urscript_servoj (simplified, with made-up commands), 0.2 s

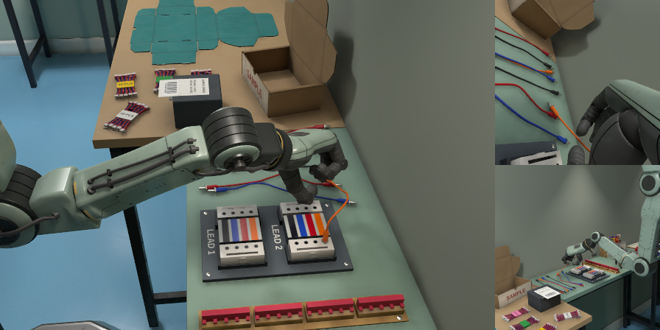R joints 0 0 114 26 -65 -56, 609 87 64, 43 -7 -90, 62 75 24, 6, tips 22 38 129, 24 75 131, 8 52 89, -14 48 79. Torso joints 618. Base. Camera 416 -525 633, 8 77 -64, 100 -9 1
servoj([0.0034, 0.0031, 1.9820, 0.4510, -1.1317, -0.9734])
rq_move(241)
set_thumb([0.022, 0.038, 0.129])
set_index([0.024, 0.075, 0.131])
set_middle([0.008, 0.052, 0.089])
set_ring([-0.014, 0.048, 0.079])
set_torso([0.618])
set_base([0.000, 0.000, 0.0000])

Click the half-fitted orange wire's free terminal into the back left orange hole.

servoj([-0.0596, 0.0386, 1.9632, 0.3329, -1.1525, -0.7461])
set_index([0.024, 0.074, 0.131])
set_ring([-0.014, 0.049, 0.079])
